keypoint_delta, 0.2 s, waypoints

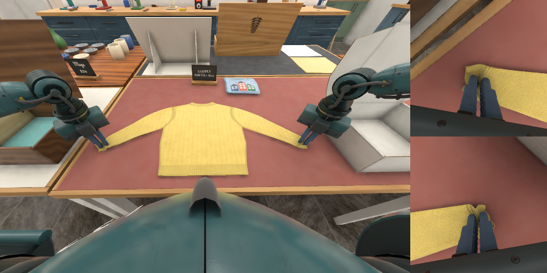R 344 367 303, -1 100 1, 76 1 -65, 6. L -352 367 292, -1 100 2, 75 -1 66, 7. Base. Head 0 49. Camera 381, 0 75 66, 100 0 0

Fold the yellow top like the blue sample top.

R500503500497500503504500497 L500503501503500501497500495
